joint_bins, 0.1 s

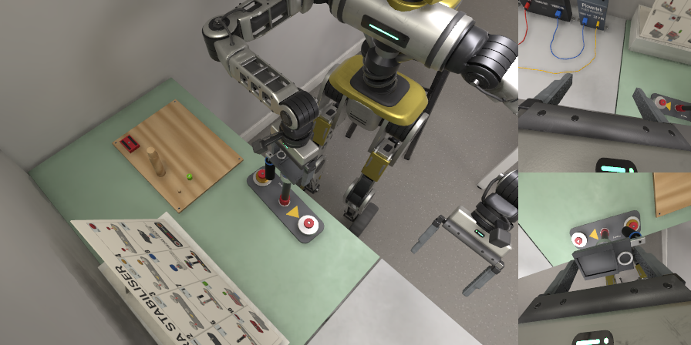R joints 84 16 -81 94 -96 97 90, 420 -9 219, 0 0 -100, -22 -98 0, 102. L joints -22 68 29 128 -120 65 21, 428 383 246, 69 -6 -72, -10 -99 -1, 110. Torso joints 478. Base. Camera 824 224 1004, -38 -31 -87, -64 77 1

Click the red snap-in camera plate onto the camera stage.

132 126 131 122 132 132 124 159 128 128 128 128 128 128 128 255 128 128 128 128
